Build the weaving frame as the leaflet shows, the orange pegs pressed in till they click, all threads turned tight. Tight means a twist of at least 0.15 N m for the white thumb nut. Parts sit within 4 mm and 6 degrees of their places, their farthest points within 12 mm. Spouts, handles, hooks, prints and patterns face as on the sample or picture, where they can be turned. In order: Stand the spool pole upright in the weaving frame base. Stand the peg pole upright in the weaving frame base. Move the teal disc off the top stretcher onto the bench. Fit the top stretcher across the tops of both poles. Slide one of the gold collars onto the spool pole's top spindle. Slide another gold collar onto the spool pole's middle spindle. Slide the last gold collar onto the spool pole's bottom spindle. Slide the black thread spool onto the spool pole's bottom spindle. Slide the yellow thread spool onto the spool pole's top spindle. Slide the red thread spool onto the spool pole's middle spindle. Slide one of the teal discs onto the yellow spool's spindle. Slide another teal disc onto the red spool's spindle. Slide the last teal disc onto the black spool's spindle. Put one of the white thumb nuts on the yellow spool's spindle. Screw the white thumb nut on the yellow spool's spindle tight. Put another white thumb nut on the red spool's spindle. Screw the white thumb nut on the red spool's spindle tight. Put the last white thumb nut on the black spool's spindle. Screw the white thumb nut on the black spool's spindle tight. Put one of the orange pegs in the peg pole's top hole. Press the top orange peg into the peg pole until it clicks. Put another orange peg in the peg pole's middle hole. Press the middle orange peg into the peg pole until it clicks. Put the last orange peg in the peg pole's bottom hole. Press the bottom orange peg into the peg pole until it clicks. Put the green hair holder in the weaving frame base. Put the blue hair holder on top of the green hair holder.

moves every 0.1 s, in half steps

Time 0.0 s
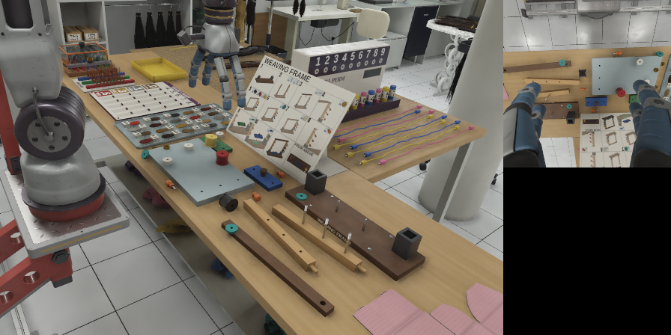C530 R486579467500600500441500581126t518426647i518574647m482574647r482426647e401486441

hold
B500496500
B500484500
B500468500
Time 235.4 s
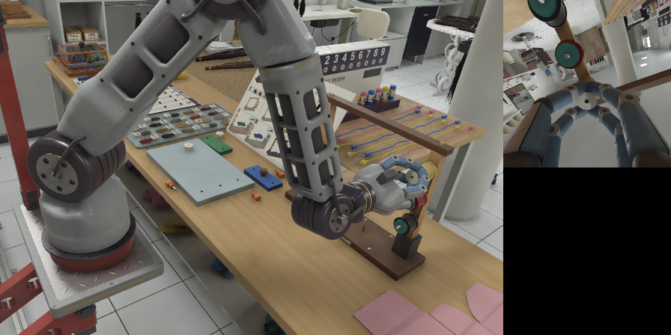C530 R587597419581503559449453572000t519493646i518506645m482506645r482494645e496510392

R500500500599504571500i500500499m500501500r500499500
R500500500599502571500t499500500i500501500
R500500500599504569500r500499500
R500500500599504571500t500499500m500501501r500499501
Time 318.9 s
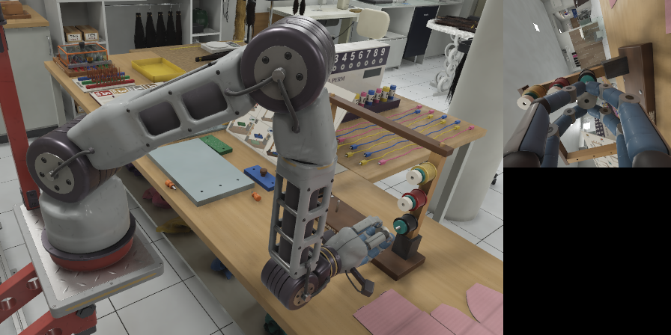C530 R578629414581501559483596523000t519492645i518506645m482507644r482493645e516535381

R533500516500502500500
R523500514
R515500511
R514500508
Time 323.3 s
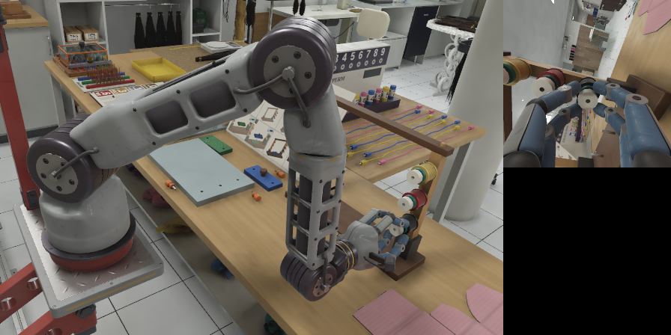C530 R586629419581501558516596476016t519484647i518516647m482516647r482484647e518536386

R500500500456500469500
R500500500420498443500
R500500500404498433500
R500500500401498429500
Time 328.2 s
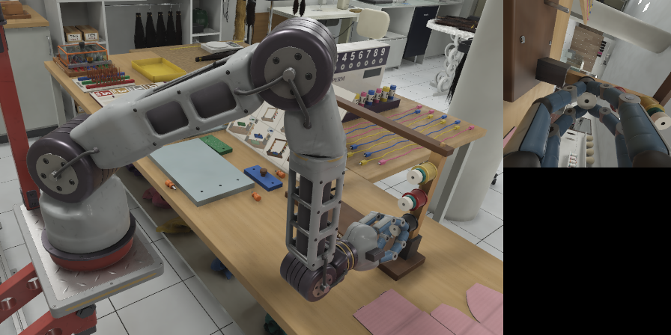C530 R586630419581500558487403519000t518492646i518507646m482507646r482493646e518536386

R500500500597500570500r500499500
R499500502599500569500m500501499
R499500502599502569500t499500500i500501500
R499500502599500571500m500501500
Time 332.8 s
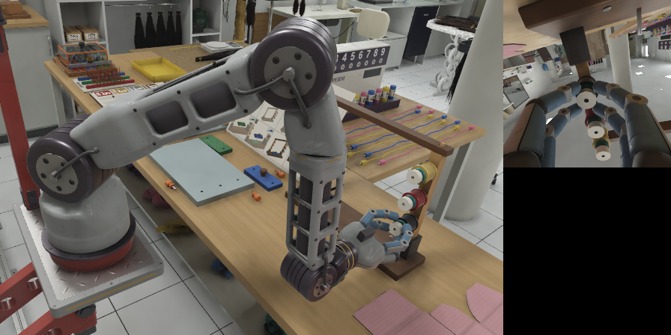C530 R586630419581500558442487581016t518484647i518516647m482516647r482484647e518536386

R500500500401500431500
R500500500401498429500
R500500500401498429500
R500500500403500430500
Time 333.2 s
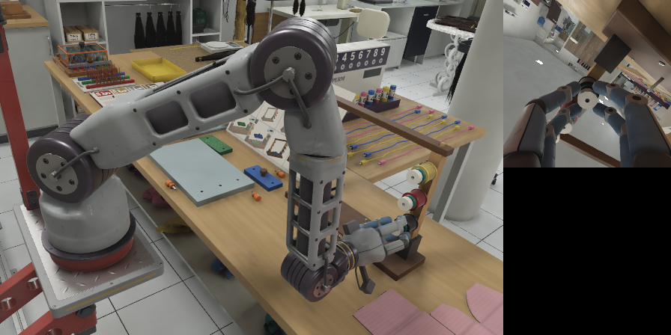C530 R586629419581500559458570558016t518484647i518516647m482516647r482484647e518536386

R500500500403500432500
R500500500411500438500
R500500500445500460500
hold
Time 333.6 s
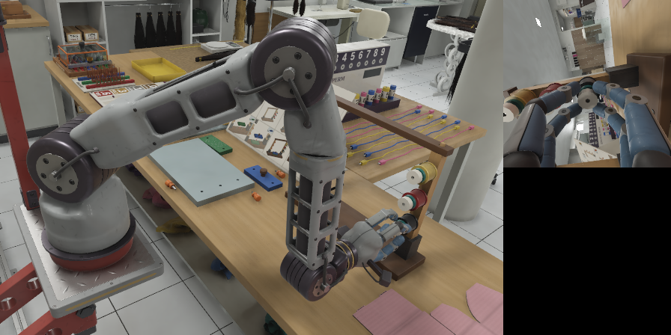C530 R586630419581500558490599514016t518484647i518516647m482516647r482484647e518536386

hold
hold
Rt500504500i500496500m500496500r500504500
Rt500505500i500495500m500495500r500505500
Rt500505500i500495500m500495500r500505500
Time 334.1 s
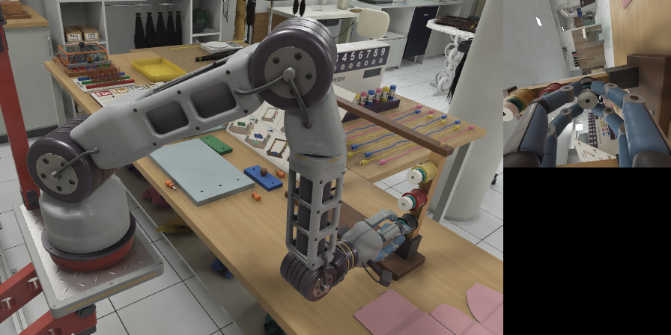C530 R586630419581500558490598514009t518488647i518513647m482513647r482487647e518536386

Rt500503499i500495498m500495498r500504498
Rt500507497i500490496m500490496r500510496
Rt500510496i500486494m500486494r500514494
R500498500525500519500t500507497i500490496m500490496r500509497
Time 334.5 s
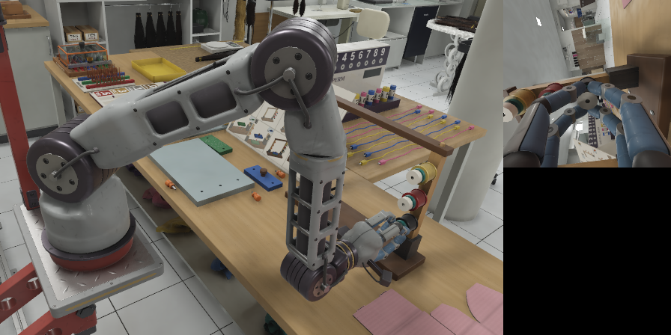C530 R586630419581500558488598516000t519493645i518508645m482507645r482494644e518536386

R500500500563500545500i500490496m500492497r500507497
R498498499589500562500t500505498m500491496r500507497
R498498499597500568500t500504499i500492497m500492497r500506498
R500498500599502571500
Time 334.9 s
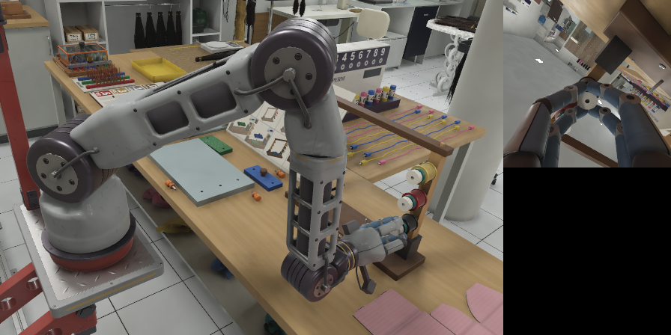C530 R586630419581500558451554568000t519493645i518507645m482507645r482494645e518536386

R500498500599502571500i500493497m500493497
R500498500599500571500t499502499i500495498m500495498r500504499
R498500499599500569500t499501499i500497499m500497499r500502499
R498498499599502569500i500499500m500499500r500501500
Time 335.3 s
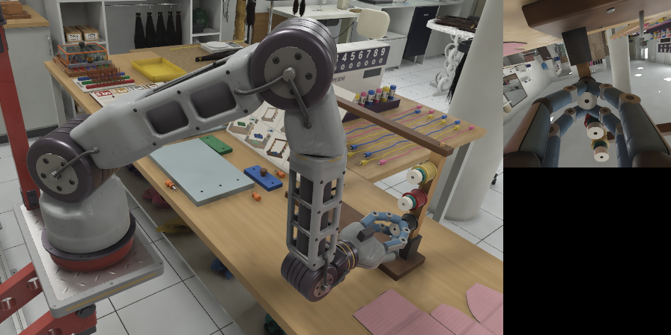C530 R586630419581500558445468577000t519492646i518507645m482507645r482494645e518536386

R500498500599502571500t500501500m500499500r500501500
R500500500599500571500t500500501i500501500m500499500r500499500
R500500500599500569500m500501500
R500500500599502569500r500499500
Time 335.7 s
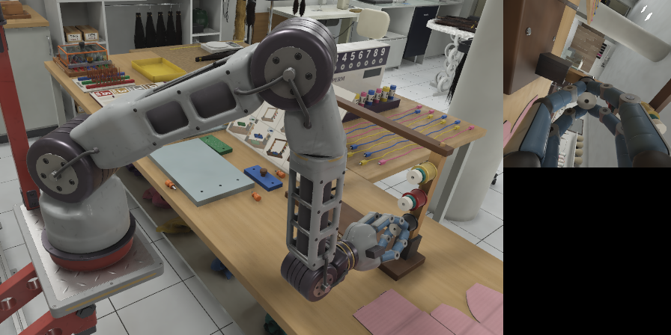C530 R586630419581500558480406528000t519492646i518507646m482507646r482493645e518536386

R500500500599502571500
R500500500599500571500
R500500500599500569500
R500500500599500569500i500501501
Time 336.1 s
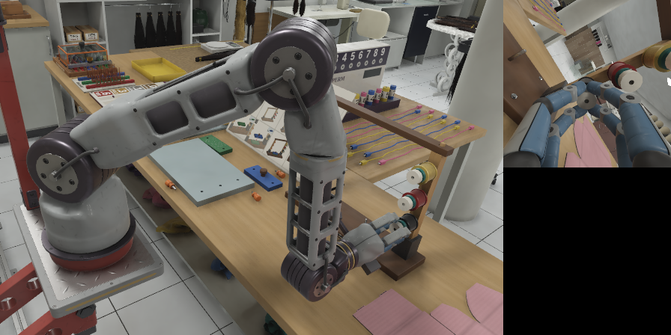C530 R586630419581500558531415458000t519492647i518507646m482508646r482493645e518536386

R499500502599502571500t500499500
R499498502599502571500r500499501
R500498500599500569500i500501500
R500498500599500569500
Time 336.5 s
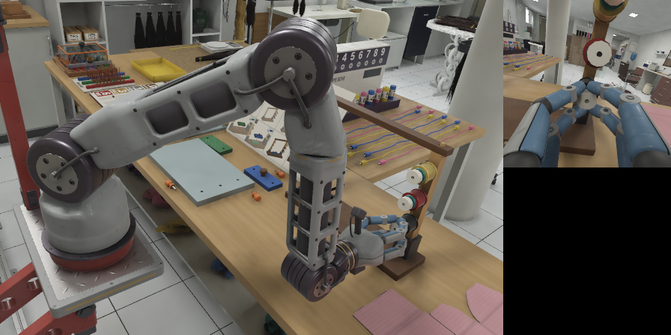C530 R586630419581500558558488420001t519491647i518508646m482509646r482493646e518536386

R500498500599502571500
R499498502599502571500
R500498500599502569500
R500500500599502569500
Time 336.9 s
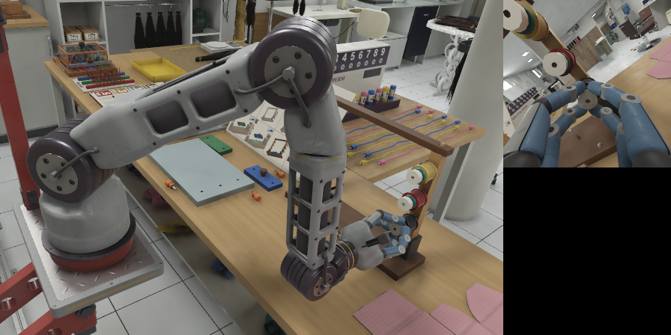C530 R586630419581501558541570442002t519491647i518509646m482509646r482493646e518536386

R500500500597500568500
R500500500572500551500
R500500500533500524500m500499500
hold
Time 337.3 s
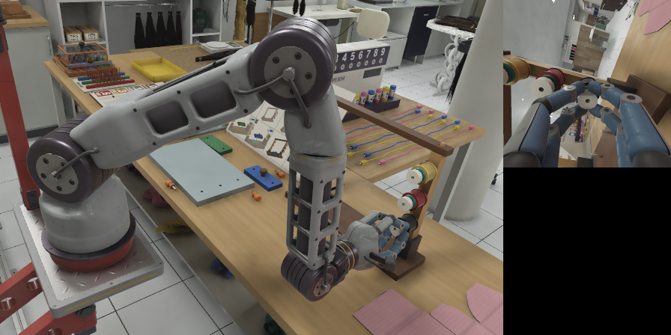C530 R586630419581501558516596477002t519491647i518509646m482509646r482493646e518536386

R500500500502500501500
hold
hold
R500500500498500499500t500498500i500502500m500501500r500497500
R500500500496500498500t500492500i500508500m500507500r500491500
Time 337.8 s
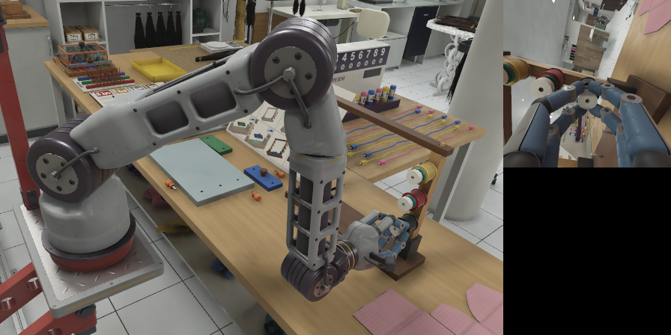C530 R586630419581500558516596477004t519489647i518509646m482510646r482491646e518536386

R500500500494500498500t500487500i500514501m500514501r500485501
R500500500495500496500t500487500i500514501m500514501r500485501
R500500500495500496500m500510500
R500500500495500496500i500505500r500495500
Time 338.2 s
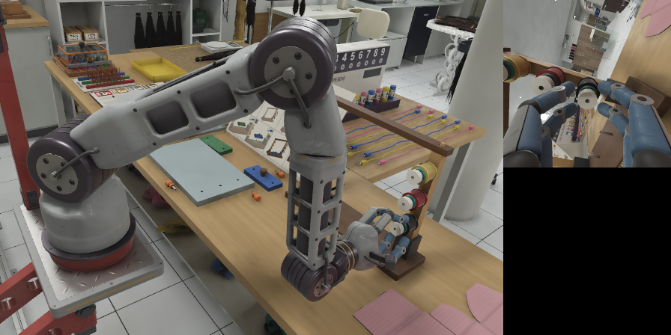C530 R586630419581501558519594473032t519475647i518524647m482524647r482476647e518536386

R500498500472500480500
R500500500435500454500
R500500500411500438500
R500500500404498433500
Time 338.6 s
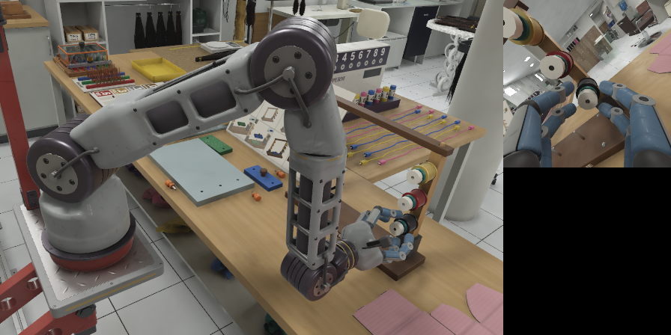C530 R586630419581501558547559434034t519475647i518525647m482525646r482475647e518536386

R500500500403498432500
R500500500403500430500
R500500500403498430500
R500500500403498432500
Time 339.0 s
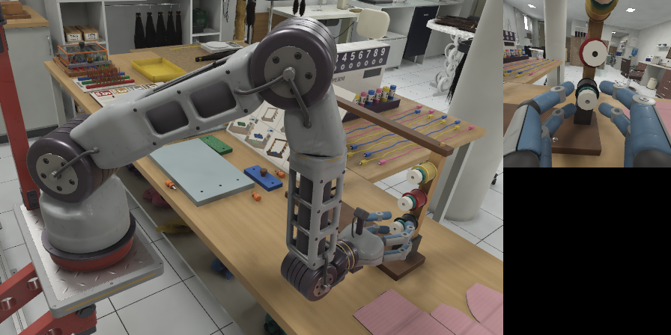C530 R586630419581501558557475422034t519475647i518525647m482525646r482475647e518536386

R500500500403500432500
R500500500403500430500
R500500500403498430500
R500500500401498431500
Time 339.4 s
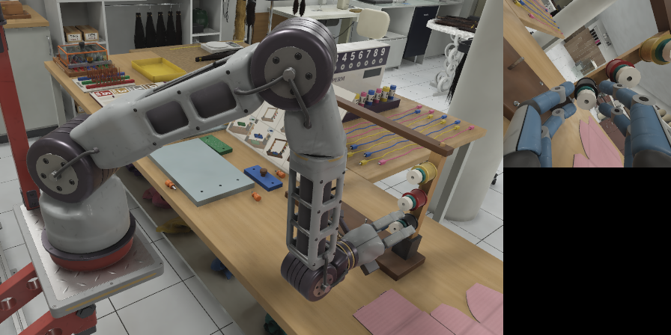C530 R586629419581500558524409466034t519475647i518525647m482525646r482475647e518536386

R500500500401500431500
R500500500403500432500
R500500500403498432500
R500500500403498432500
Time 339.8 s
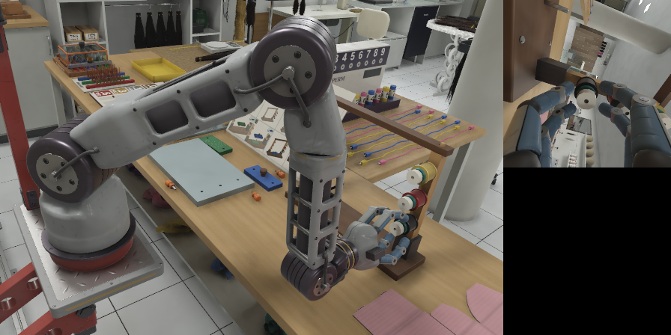C530 R586629419581501558475410537034t519475647i518525647m482525646r482475647e518536386

R500500500403498430500
R500500500403498430500
R500498500403500430500
R500492500403500432500
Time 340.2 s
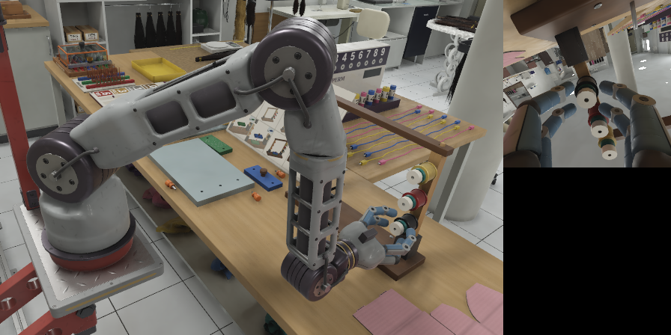C530 R586629419581500558443478579034t519475647i518525647m482525646r482475647e518536386

R498490504403500432500
R496490505403498432500
R494496508403498430500
R491498511403500430500
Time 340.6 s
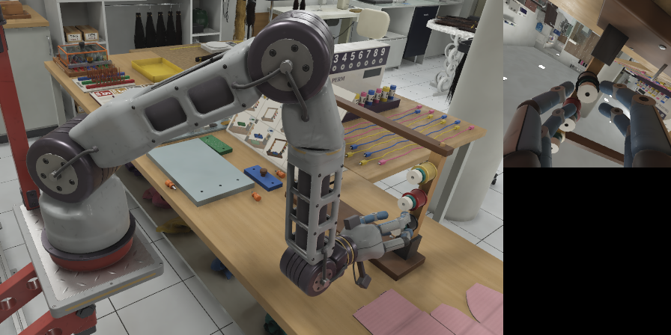C530 R585628420581500559454561564034t519475647i518525647m482525646r482475647e517534387

R490504513403500432500
R490506513403498432500
R494508510426498448500
R498504506467500476500
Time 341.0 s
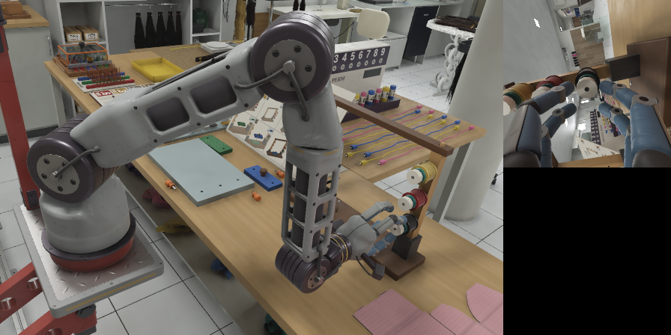C530 R583629423581501558489598514034t519475647i518525647m482525646r482475647e518535389

hold
R500500500500500500500
Rt500501500i500499500r500501500
Rt500504500i500495500m500497500r500504500
R501502498t500507500i500492500m500493500r500508500
Rt500505500i500494500m500490500r500505500
